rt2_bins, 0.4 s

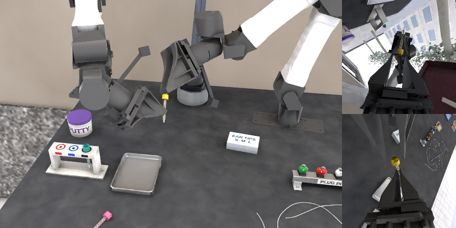R 311 -6 139, -23 69 -68, 42 70 57, 5. L 268 -5 170, 82 -55 -12, 50 61 62, 30. Camera 1012 219 599, -81 -23 -54, -28 96 0

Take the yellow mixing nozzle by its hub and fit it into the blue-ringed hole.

0 128 128 128 128 128 128 255 132 129 123 133 131 124 153
